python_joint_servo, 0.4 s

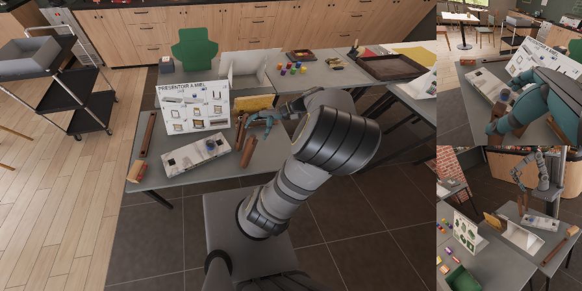R joints 38 7 1 114 44 86 -79, 347 -56 314, -35 45 -82, 78 62 1, 72, tips 13 -3 104, 18 81 105, 4 82 106. Torso joints 572. Base. Camera 8 148 771, 54 -8 -84, -15 -99 0
arm.servo_j([0.670, 0.120, 0.013, 1.982, 0.771, 1.496, -1.370])
arm.gripper.move(0.072)
arm.move_thumb(0.013, -0.003, 0.104)
arm.move_index(0.018, 0.081, 0.105)
arm.move_middle(0.004, 0.082, 0.106)
torso.move(0.572)
base.move(0.000, 0.000, 0.000)

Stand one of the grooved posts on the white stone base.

arm.servo_j([0.667, 0.209, 0.013, 2.057, 0.788, 1.376, -1.474])
arm.gripper.move(0.061)
arm.move_thumb(0.013, 0.005, 0.105)
arm.move_index(0.018, 0.074, 0.105)
arm.move_middle(0.004, 0.074, 0.106)
